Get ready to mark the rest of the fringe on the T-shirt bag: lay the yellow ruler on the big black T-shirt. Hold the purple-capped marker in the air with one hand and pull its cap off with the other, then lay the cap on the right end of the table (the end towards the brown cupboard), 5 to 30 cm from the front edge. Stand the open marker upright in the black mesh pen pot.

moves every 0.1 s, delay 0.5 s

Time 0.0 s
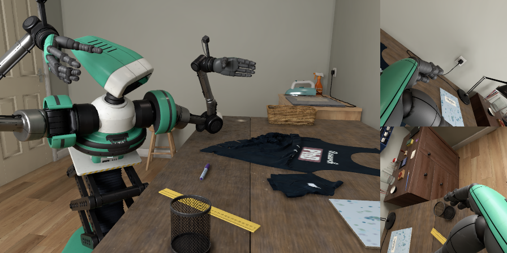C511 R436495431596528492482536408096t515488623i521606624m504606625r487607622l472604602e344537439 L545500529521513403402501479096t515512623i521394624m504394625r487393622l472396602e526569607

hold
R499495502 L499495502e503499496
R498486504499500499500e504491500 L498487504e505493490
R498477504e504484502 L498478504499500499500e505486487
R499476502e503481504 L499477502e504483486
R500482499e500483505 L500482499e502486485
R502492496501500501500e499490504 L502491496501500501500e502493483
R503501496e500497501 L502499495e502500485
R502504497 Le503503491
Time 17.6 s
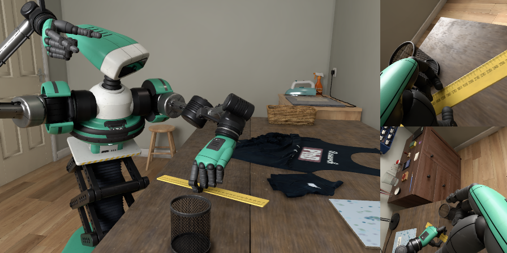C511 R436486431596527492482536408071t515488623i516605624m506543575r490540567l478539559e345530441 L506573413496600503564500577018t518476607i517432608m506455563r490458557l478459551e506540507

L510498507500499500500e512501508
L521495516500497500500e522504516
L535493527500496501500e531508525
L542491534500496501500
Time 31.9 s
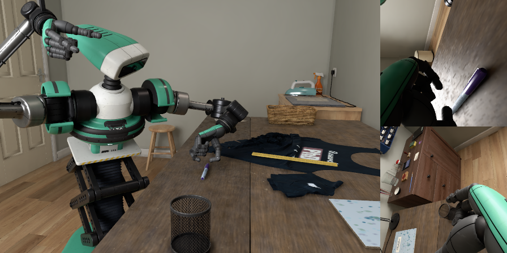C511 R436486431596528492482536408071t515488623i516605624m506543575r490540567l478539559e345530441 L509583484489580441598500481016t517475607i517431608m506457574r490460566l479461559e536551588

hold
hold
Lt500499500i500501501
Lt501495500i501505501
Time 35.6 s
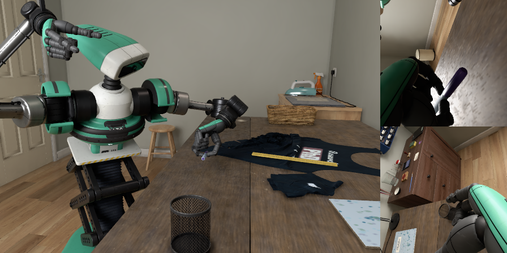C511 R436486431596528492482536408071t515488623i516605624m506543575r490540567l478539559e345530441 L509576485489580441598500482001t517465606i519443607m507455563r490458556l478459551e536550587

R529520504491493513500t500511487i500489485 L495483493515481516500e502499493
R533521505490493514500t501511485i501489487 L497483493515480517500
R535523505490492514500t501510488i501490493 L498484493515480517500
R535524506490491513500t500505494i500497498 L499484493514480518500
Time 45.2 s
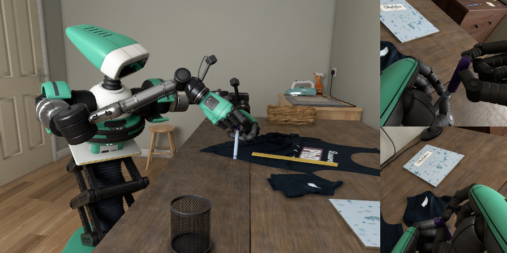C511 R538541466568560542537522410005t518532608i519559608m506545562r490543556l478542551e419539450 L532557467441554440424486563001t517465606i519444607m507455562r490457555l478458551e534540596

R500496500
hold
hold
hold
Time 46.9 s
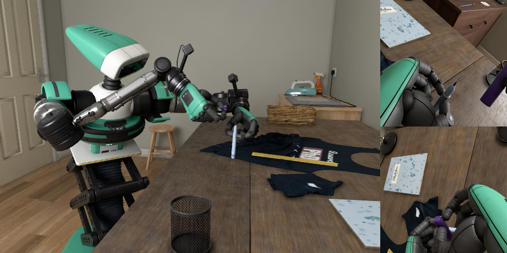C511 R523533455587537531503559419005t518533606i519560609m506545562r490543556l478542551e411542444 L529553457440555442425487565001t517466606i519443607m507455563r490457556l478459551e537542586

R478503485521520496500 L492491478499501499500t500497499i500503499r500500501
R478503485522520497500t500506497i501493497 L493491478499501499500
R479504485522520497500t501505497i501494497 L492491478499501499500
R480505483521521497500t501504497 L492492478498501499500
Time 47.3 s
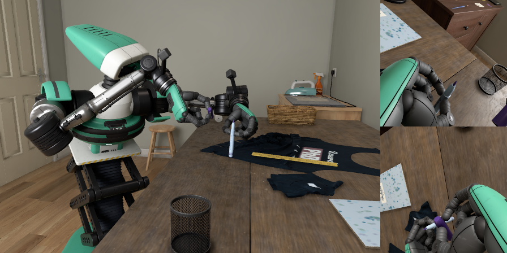C511 R512533447596525511485583446005t518533606i518560609m506545562r490543556l478542551e402546441 L525549448439556443427489567001t518466606i519443607m507456565r490458558l478459552e539544574

R482507483521521496500t500503498i500495498 L492493478
R483508483522520496500i501496498m500500501r500500501l500500501 L493492478498500500500
R483509482522520496500i501496498m500499502r500499502 L493492477498500500500
R484510480521520497500l501499502 L493493477497500500500
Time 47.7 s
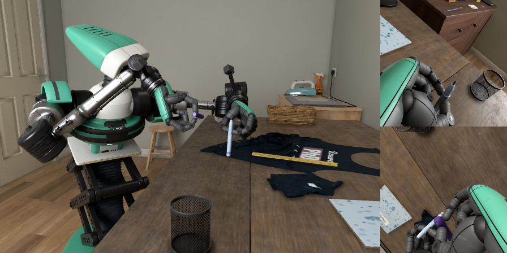C511 R504534440598520492479595475005t518533606i518560609m506545562r490543556l478542551e399550440 L523545439439555444428490569001t518466606i519443607m507456566r490458559l479459553e539545566

R485511479521520497500 L493494477497500501500
R486512479521520496500m500500501r500500501 L494494478497500501500e495497481
R487513479521521496500m500500501 L493495477497499501500e494496481
R488515478521521496500 L493495477496499501500
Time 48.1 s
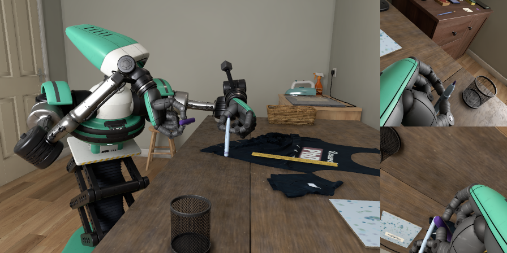C511 R495538431592522468483597516005t518533606i518560609m506545563r490543557l478542551e395555440 L519542429438554443429492570001t518466606i519443607m507456566r490458559l479459553e538545554

R489516477521520496500m500500501e499513504 L494496477496499501500
R489517476521520496500 L495497477496499501500
R490518476522520497500 L494497477496499501500
R491517476521521496500 L494496478495498502500
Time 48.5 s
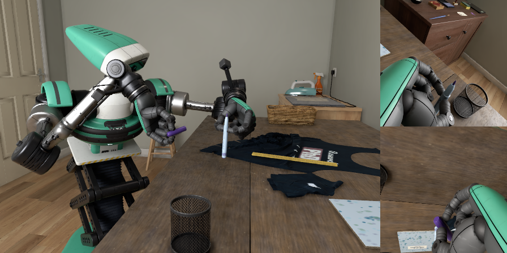C511 R489542423583529452494590544004t518533606i518560609m506544565r490542558l479541553e394559440 L517540421438552441429494570001t518466606i519443607m507456566r490458559l479459553e536544548

R491519476521521496500 L495497480495498502500
R492520475521520496500 L496499481496498502500
R493521474521520496500 L496499482496499502500
R493522474521520496500 L496499483496499501500
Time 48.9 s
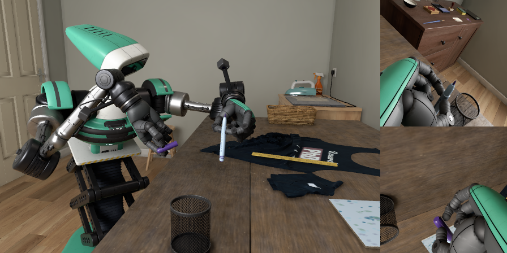C511 R484550413568542440515572568004t518533606i518560609m506544566r490542558l479541553e393564442 L515539411437547438428496570001t517466606i519443607m507456566r490458559l479459553e533544539

R493523474521520497500 L496499485496499501500
R494524474521521497500 L497499488497499501500
R495524474520521496500 L498499491498499501500
R495526474520520496500i501495498 L498499493498499501500
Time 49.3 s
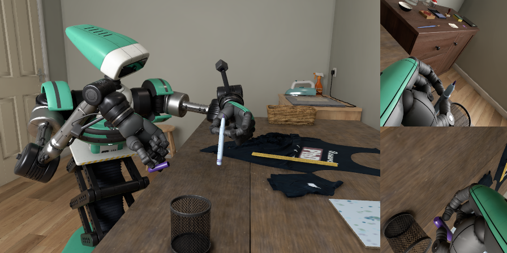C511 R480560401551560439543544579004t518533606i518560609m506544566r490542558l479541553e392567443 L512538401437541434427498568001t517466606i519443607m507456566r490458559l479459553e529545531

R494527475519518496500t500504497i501494497m500500499r500500499 L498499493498499501500
R495529481514514497500t500505497m500500498r500501499l500501499
R497531489508509498500i501493497m500501498r500501498
R499527495504504499500t500506497i501492496m500501498l500501499e501510506
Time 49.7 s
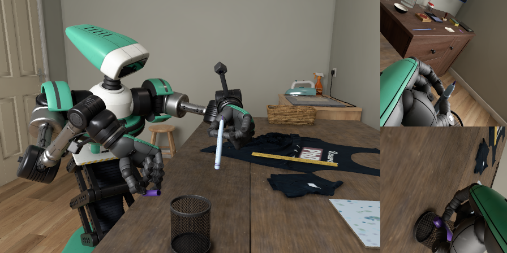C511 R477569391538574445564521574004t518533606i518560609m506544566r490542558l479541553e393568444 L511537396437537432426500568001t517466606i519443607m507456566r490458559l479459553e526546527

R500522499t500504498i500494497
R500512501t500502498i500496498
R499505500m500499501r500500501l500499501
Rm500499502r500499501
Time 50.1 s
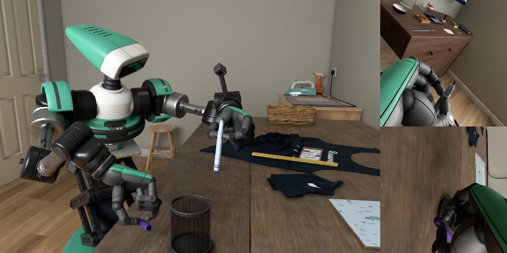C511 R475583383530585457581501559004t518533606i518560609m506545564r490543557l478541552e393570445 L511537393437536431426500567001t517466606i519443607m507456566r490458559l479459553e525546525

Rr500499502
hold
hold
hold
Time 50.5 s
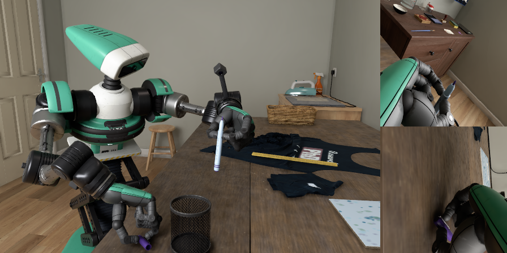C511 R475590382530586458582499558005t518533606i518560609m506545563r490543557l478542552e394572446 L511537394437536431426500567001t517466606i519443607m507456566r490458559l479459553e525546525

R500498501
hold
R500499500
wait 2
R500501501t500501499i501498499
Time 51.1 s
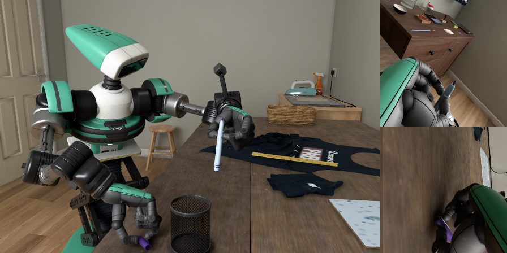C511 R475589382530586458582500558004t518533606i518560609m506544565r490542559l478541553e394572446 L511537394437536431426500567001t518466606i519443607m507456566r490458559l479459553e525546525

R500502501t501500500i500499500
Rt500499500i500501500
Rt500498500i500502500 L499500499
R499500500t500497500i500503500 L493501492
R499498500t499496500i499505500m500500501r500500501l500500501 L485504484501500499500e489494486
R498487502t499494501i499507499m500499505r500498503l501498502 L477509476502500498500
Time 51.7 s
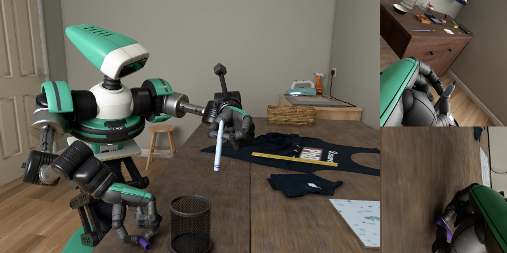C511 R475590382530586458582500558004t518533606i518560609m506544565r490542559l478541553e394572446 L511537394437535431426500567001t518466606i519443607m507456566r490458559l479459553e525546525

R496474505t499496500m500500506r500498504l501498503 L474515472502500497500t500497499
R490464513i500503499m500500506l501498503 L480526479502500498500t500496498i501504498r500500499
R484462521m500500504r500500502l500500502 L490535489t500495498m500500499l500500499
R479463528m500500503r500500502l500500502 L498540497i501505498m500499498r500499498
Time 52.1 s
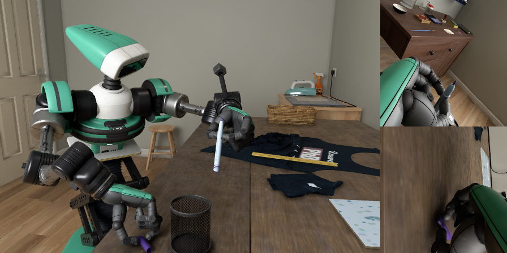C511 R475590382530586458582500558008t518530606i518563609m506544565r490542559l478541553e394572446 L509538392437536431426500567001t518466606i519443607m507456566r490458559l479459553e522545522

R478467530r500500502e487509501 L500538500t500497499i500503499e500516503
R481476525r500500502l501500502 L500531501
R486484518r500500502 L500523500m500501501r500500501
R493491509 L500516500m500501502l500500501
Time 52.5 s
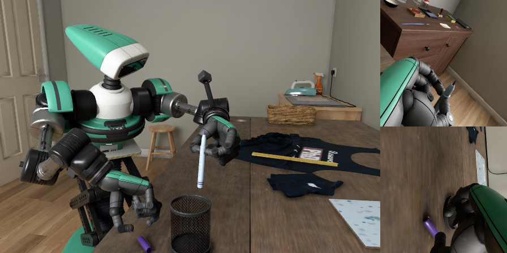C511 R472579386530585458582500558016t517525607i517569608m506544572r490540562l479538556e391572445 L500546382438539432426500568001t517466606i519443607m507456566r490458558l479459553e515547515

R497496503l500500501 L500513500r500501501
L500508501
hold
hold
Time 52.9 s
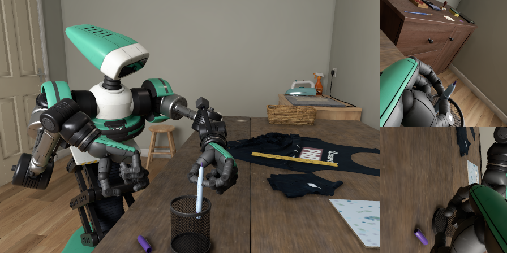C511 R465568395530585457582500558016t517525606i517569608m506544574r490540564l479538558e387574446 L500559382438539432426500567001t517465606i518443608m507455564r490457557l478459552e515552516

hold
L500500500
Lt501498500i501502499
Lt500499500i500501500
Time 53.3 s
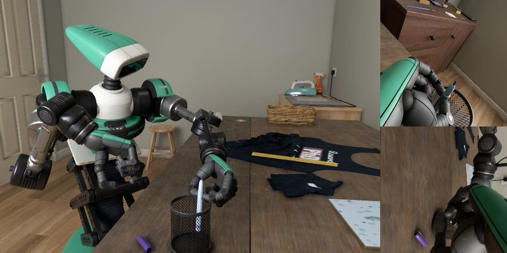C511 R463566398530586458582500558016t517525606i517569608m506544574r490540566l479538559e385575446 L500565382438539432426500567001t517465606i518443608m507456566r490458558l478459553e514555516

Lt500501500i500499500
hold
Lt500502500i500498499
Lt500503501i500497500
Lt500506500i499493500m500500501r500500501l500500501
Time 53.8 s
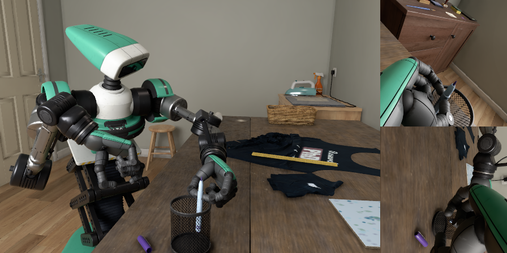C511 R463566398530586458582500558016t517525606i517569608m506544574r490540566l479538559e386575446 L500565382438539432426500567001t517466607i519443608m507456566r490458558l478459553e514555516

Lt500507500i499493500m500501505r500502503l500500502
Lt500505500m500500506r500503504l501502505
Lt500501500m500500506r500502504
L500497501
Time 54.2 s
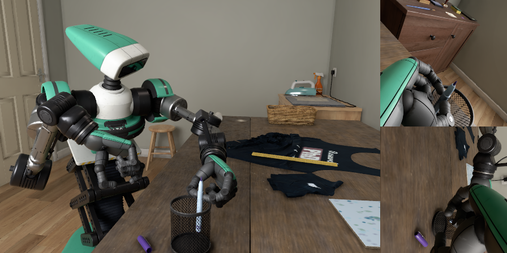C511 R463566398530586458582500558016t517525606i517569608m506544574r490540566l479538559e386575446 L500565382438539432426500567004t517467607i518441607m507456566r490458558l478459553e514555516

L503490504i500499500m500500502r500500502l500500502
L505480508r500500502
L505471516m500500501
L503466523r500499501e520490519
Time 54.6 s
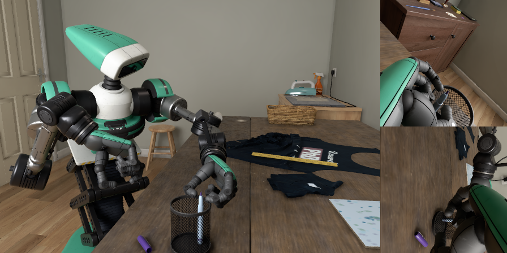C511 R463566398530586458582500558016t517525606i517569608m506544574r490540566l479538559e386575446 L500565382438539432426500567014t517474607i518434607m507456572r490461562l479461557e514555516

L499467530r500499501
L495471533
L494479528
L495486519
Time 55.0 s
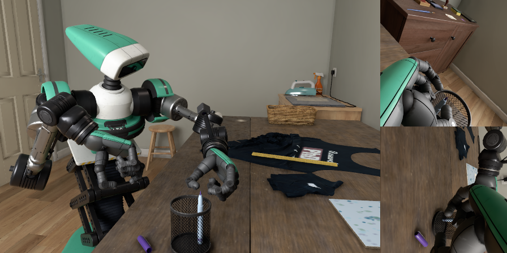C511 R463566397530586458582500558016t517525606i517569608m506544574r490540566l479538559e386575446 L502558385438539432426500567014t517473607i517433607m507456574r490461565l479461559e518553519

L497493509
hold
hold
hold
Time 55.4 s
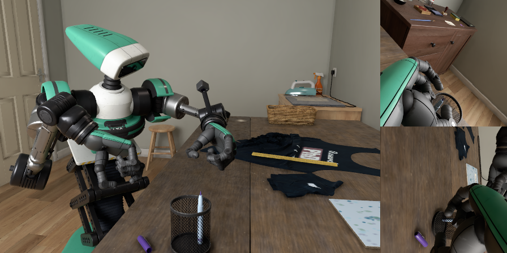C511 R463566398530586458581500558016t517525606i517569608m506544574r490540566l479538559e385574446 L501546397439539431426500567014t517473607i518433607m507456574r490460566l479461559e526551528

hold
hold
hold
hold
